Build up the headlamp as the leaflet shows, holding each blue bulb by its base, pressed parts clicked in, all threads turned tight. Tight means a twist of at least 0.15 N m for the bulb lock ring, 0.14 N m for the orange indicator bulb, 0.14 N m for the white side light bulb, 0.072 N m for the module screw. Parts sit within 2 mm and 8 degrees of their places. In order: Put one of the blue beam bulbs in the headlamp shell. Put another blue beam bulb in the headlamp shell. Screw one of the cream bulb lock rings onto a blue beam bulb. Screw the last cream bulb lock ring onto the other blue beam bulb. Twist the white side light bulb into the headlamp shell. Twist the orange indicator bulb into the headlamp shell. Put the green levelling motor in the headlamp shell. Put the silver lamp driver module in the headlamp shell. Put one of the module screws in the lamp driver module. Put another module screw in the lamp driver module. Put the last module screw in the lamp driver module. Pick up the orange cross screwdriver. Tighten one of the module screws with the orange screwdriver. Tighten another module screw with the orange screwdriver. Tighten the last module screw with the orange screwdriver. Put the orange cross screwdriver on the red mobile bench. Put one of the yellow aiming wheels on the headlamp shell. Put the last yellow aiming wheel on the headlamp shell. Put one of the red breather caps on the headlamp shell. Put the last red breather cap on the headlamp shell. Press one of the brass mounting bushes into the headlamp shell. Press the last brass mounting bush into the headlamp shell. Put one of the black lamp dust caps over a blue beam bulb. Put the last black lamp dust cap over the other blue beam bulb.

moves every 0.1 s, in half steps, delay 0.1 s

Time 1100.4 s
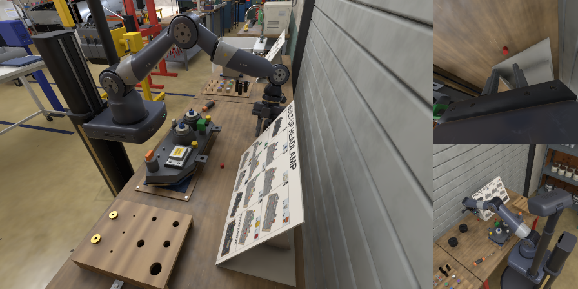C538 R545622410483594470587501451033e480533442

R498512499
R498504499
hold
hold
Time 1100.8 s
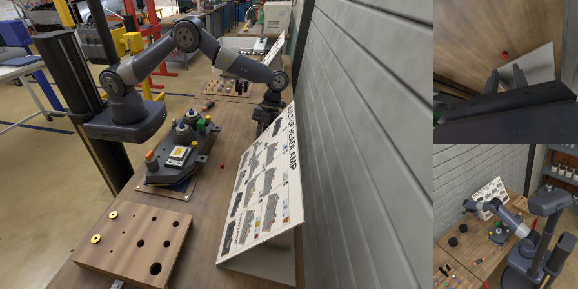C538 R545625410483594470587500451033e480534441

hold
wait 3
R498514499
R501532498500502500500
R501542496
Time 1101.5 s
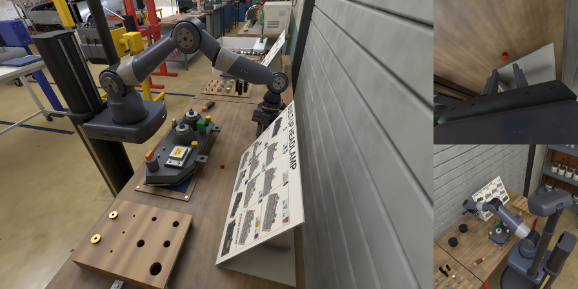C538 R546629410483594470587500451033e481536441

R501542496
R499536497
R498528499499500497467
R498514499
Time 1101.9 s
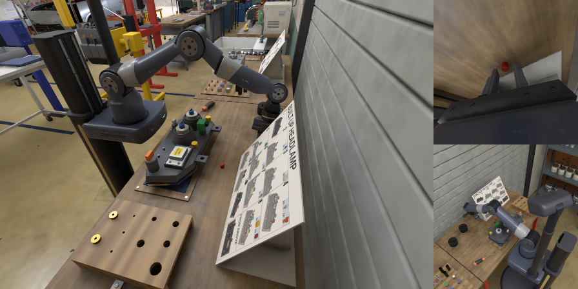C538 R546637409483594470587500450030e483541441

R497502501500500500500
hold
hold
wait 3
R497474501
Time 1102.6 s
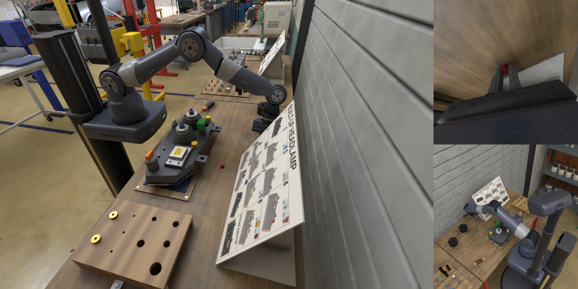C538 R546637409483594470587500450015e484541441

R492450503
R478440513
R462444520
R452452524
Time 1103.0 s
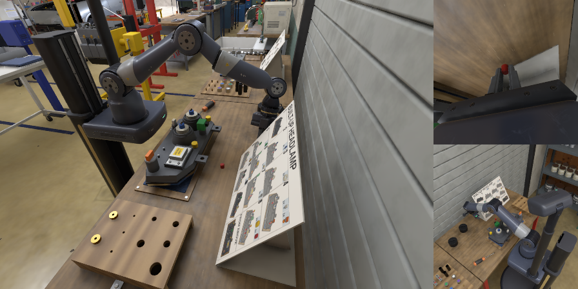C538 R543628411484594470587499450015e479530443

R441462524
R421462521
R398458514
R388458501
